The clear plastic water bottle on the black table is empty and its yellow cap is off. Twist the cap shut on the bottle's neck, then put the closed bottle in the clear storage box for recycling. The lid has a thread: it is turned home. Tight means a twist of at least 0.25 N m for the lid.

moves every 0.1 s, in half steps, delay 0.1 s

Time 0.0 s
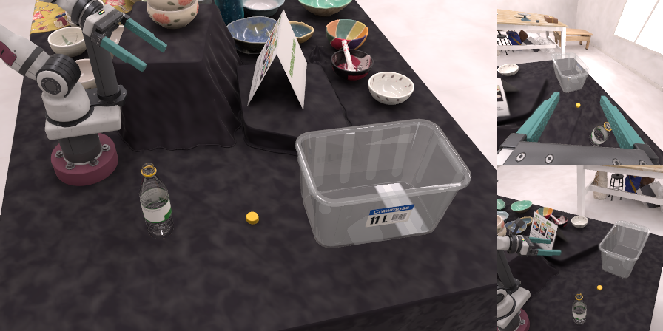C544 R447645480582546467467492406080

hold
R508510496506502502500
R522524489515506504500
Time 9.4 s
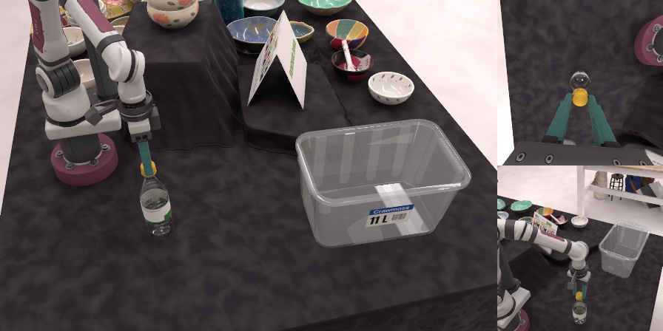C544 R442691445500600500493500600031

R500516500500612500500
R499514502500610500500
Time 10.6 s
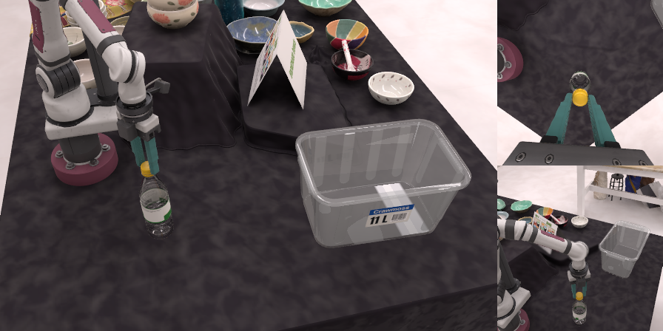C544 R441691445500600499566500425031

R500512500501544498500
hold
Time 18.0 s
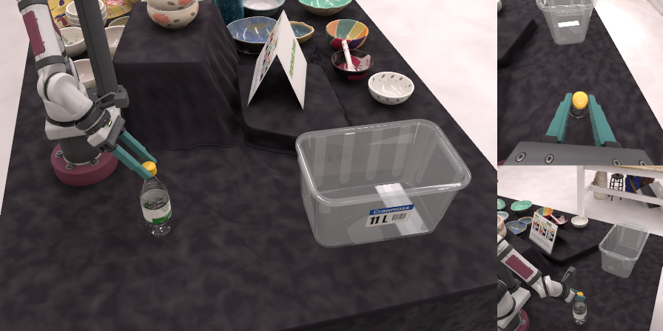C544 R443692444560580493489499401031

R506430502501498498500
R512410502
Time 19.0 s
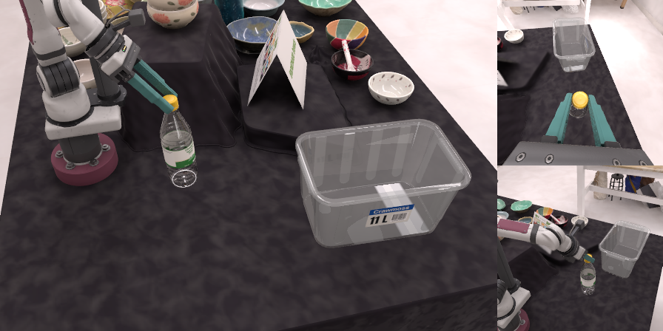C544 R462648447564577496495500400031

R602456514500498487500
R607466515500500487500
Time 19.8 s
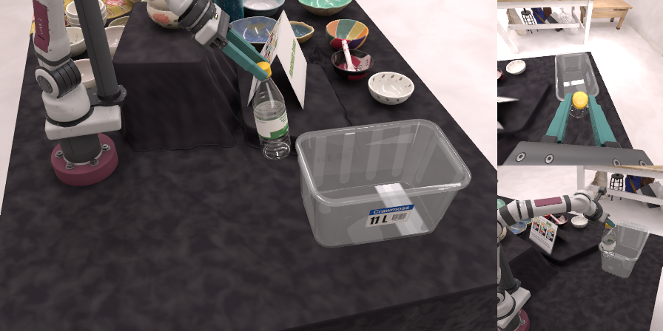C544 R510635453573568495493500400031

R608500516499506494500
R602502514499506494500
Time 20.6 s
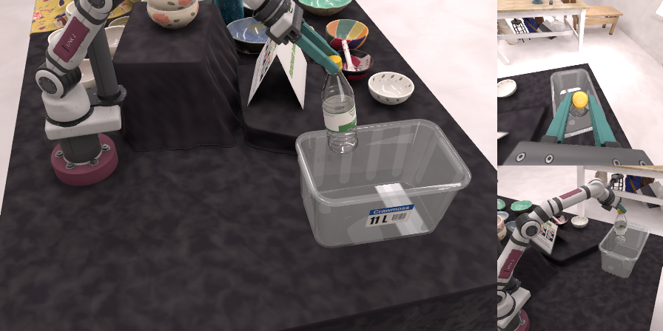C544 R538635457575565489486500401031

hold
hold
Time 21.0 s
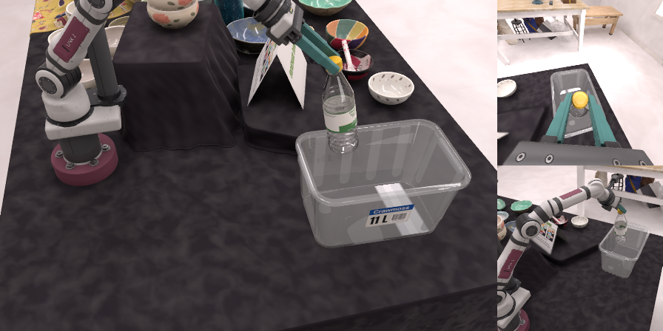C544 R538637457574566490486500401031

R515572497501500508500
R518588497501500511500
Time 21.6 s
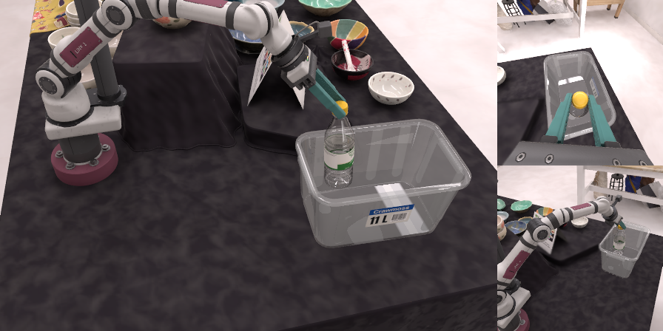C544 R545667456565575491486500401031

R518594497501500511500
R517582498501500508500
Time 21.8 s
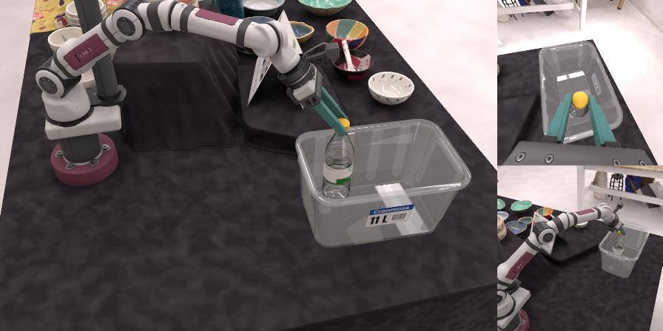C544 R546675456562578492486500401031

R510564498501500506500
R504546498
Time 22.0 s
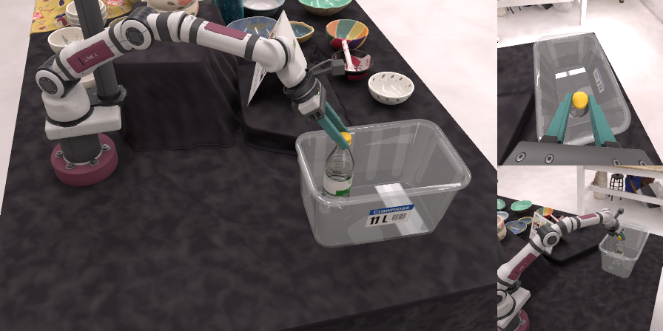C544 R548685456560580492486500401031

R501532498
R500522500
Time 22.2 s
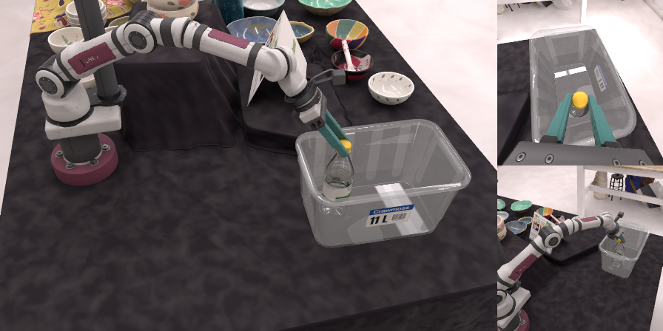C544 R548689455560580492486500401031

R500516500
R500514500
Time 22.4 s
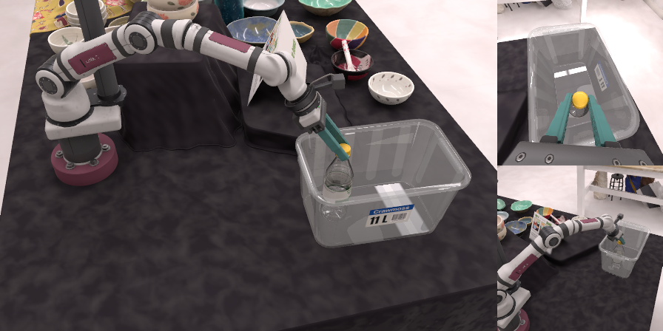C544 R548690455560580492486500401031

hold
hold
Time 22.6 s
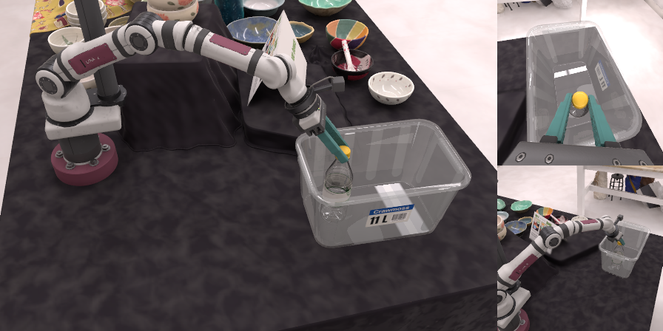C544 R548691455560580492486500401031

R500502500500500500513
hold
hold
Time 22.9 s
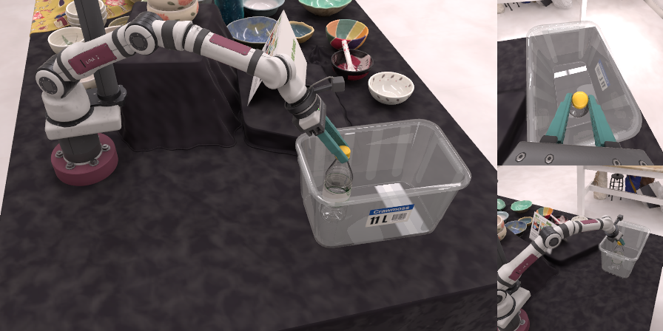C544 R548692455560580492486500401036

hold
R497494500500500500516
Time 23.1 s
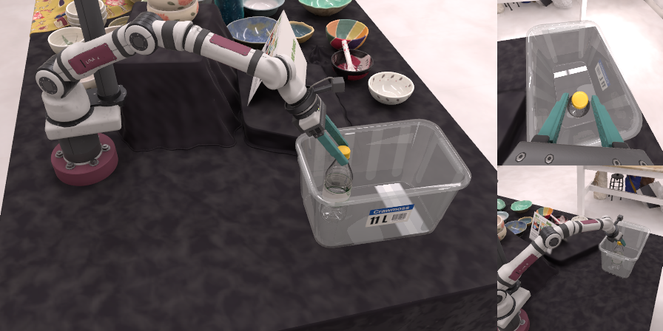C544 R548692455560580492486500401044

R487472503
R476448504
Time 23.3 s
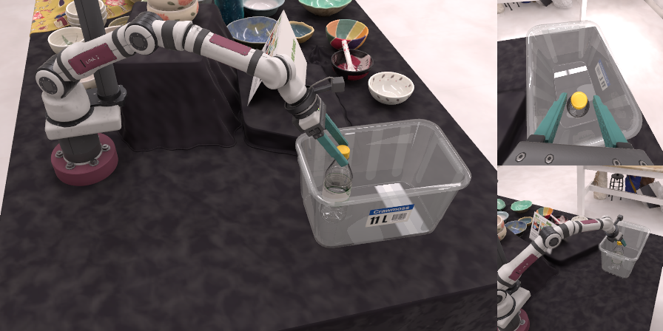C544 R548691456560580492486500401060

R466426503
R462418505
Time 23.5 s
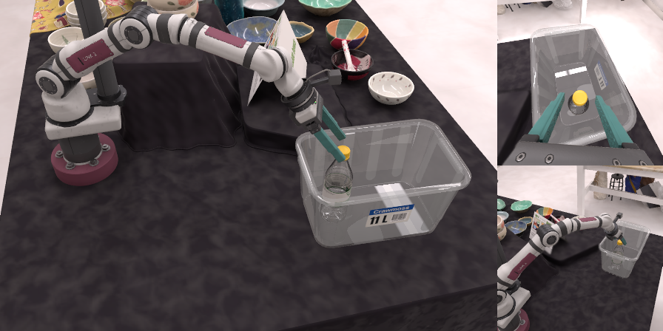C544 R545684456560579492486500401060

R465426505
R473444504
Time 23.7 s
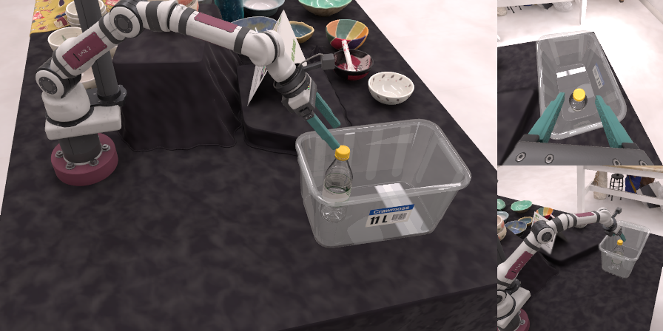C544 R541677456560579492486500401060

R485468503
hold
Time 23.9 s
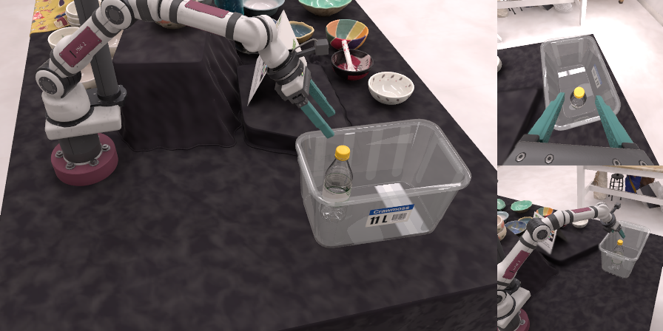C544 R538669457560579492486500401060

hold
hold
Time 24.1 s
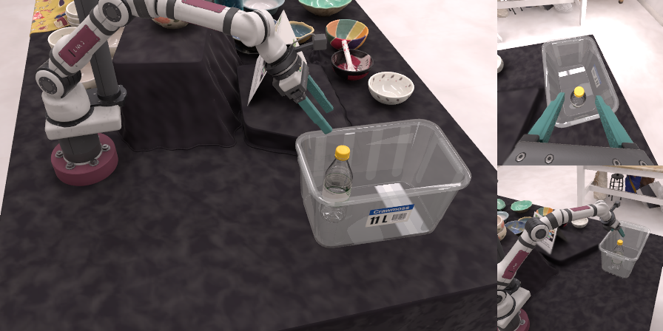C544 R538669457560580492486500401060

hold
hold
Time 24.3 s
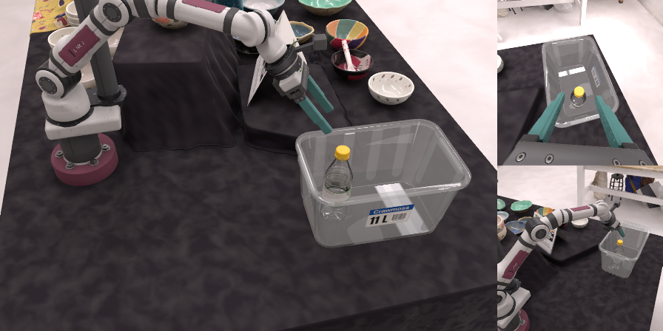C544 R538669457560580492486500401060

hold
hold
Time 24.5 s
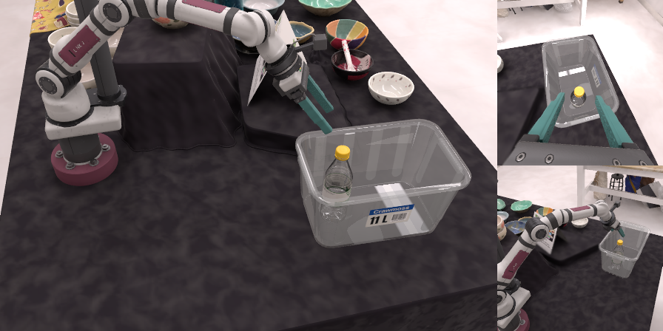C544 R538669457560580492486500401060

hold
hold
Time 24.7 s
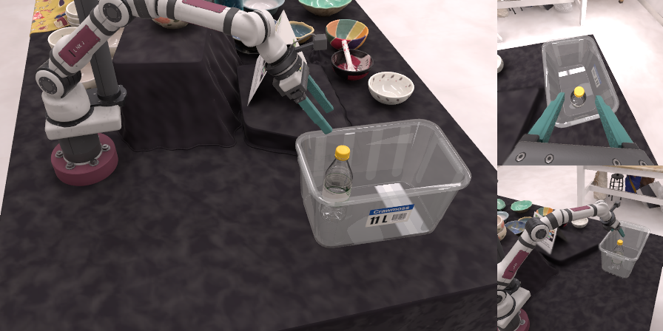C544 R538669457560580492486500401060

hold
hold
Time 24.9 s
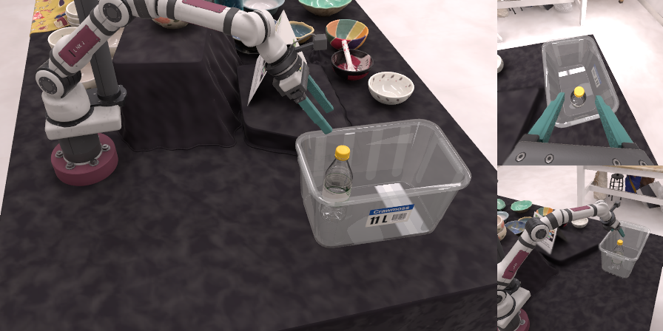C544 R538669457560580492486500401060

done
